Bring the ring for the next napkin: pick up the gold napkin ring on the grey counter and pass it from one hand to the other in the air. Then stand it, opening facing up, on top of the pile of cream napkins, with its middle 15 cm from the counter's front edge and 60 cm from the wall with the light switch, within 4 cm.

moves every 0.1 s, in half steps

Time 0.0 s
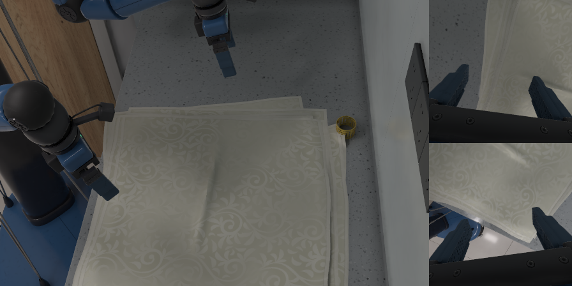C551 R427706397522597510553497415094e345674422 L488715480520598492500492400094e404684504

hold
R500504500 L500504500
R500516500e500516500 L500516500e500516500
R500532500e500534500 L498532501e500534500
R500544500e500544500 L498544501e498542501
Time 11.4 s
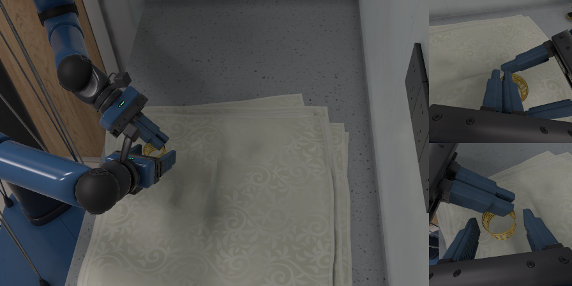C551 R448727426529557577595494469068e358689415 L452722428573551455445506417005e382708527

hold
R500500500500500500460
R500500500500500500460
R500500500500500500490
R500500500500500500490
R500500500500500500490
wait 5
L500498500500500500512
hold
hold
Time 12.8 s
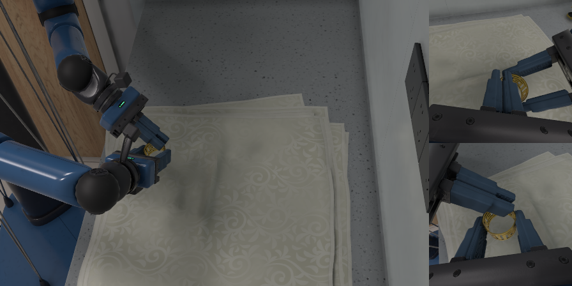C551 R448727426529557577595494469045e358689415 L453722427573551455445506417005e382708527

hold
hold
L498500501
L496492502
L493478503
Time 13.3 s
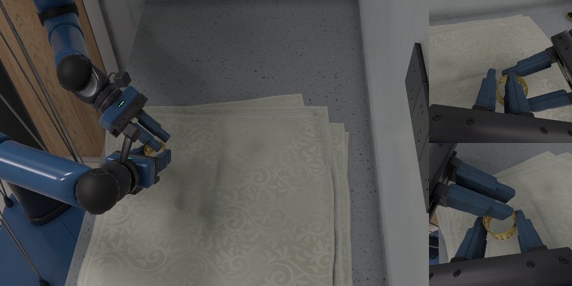C551 R448727426529557577595494469045e358689415 L452721428573551455445506417017e382708527

R500506500500502500500 L493462510
R497518499 L498448521501496502500
R495526509501508502500 L521452536500490504540
R496528529501518502500 L557468551498484505540
R496528548499526503500 L578484559498478505540
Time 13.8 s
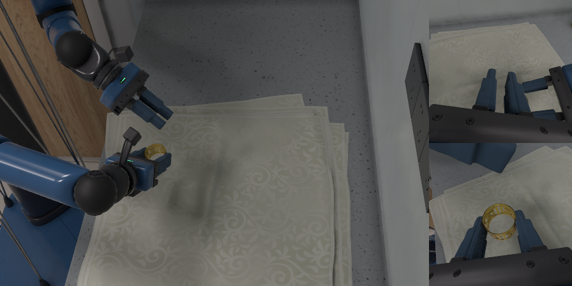C551 R447732428534557575592495462045e354693418 L458710435575553460451505413017e380708525

R495526560500530504500 L586494562498476505540
R495526564502532504500 L582500559498478505540
R495528564502532504500 L572502550498480505540
R493534561502532504500 L559502541498482505536
R494542554502528504500 L545502530500488504500
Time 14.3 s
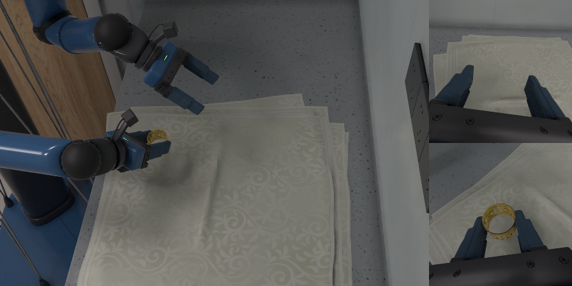C551 R445741446552559562577499436045e338704431 L478710450578557474468500405087e380710516

R494548540501520502500 L529502520501492502500
R498548519500510500500 L512500508
R500540504
R499526498
R499514498 L500500500
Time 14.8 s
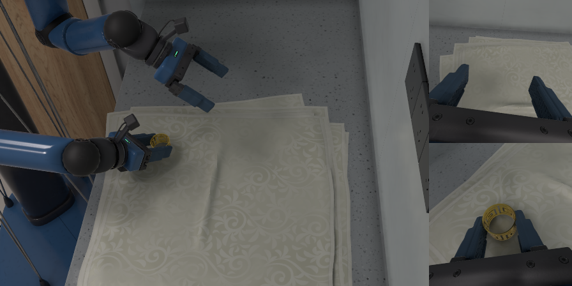C551 R445751451557559557571500429045e334706434 L482710453578558477471500404094e382710514

hold
hold
hold
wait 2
R500504500
R500506500
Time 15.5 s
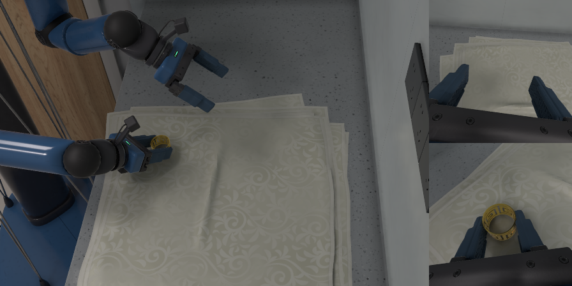C551 R445753451557559557571500429045e334706434 L482710453578558477471500404094e382710515

R500506500
R500506500
R500506500
R500506500
R500506500
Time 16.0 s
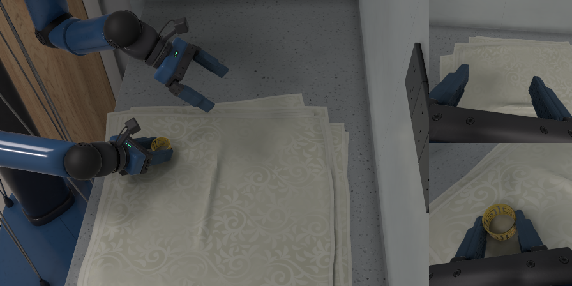C551 R445755451558559557571500429045e334706434 L482710453578558477471500404094e382710515

R498508501
R498512501
R502500499
hold
R502502499
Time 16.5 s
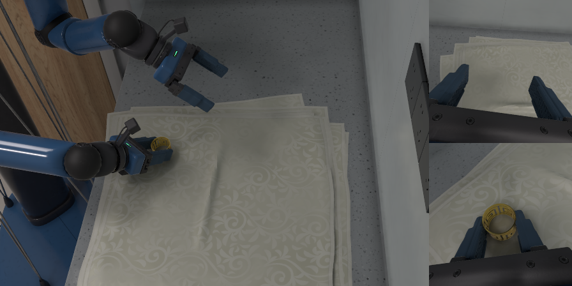C551 R445754451557559557571500429045e334706434 L482710453578558477471500404094e382710515

hold
hold
hold
R497502499500500500523
hold
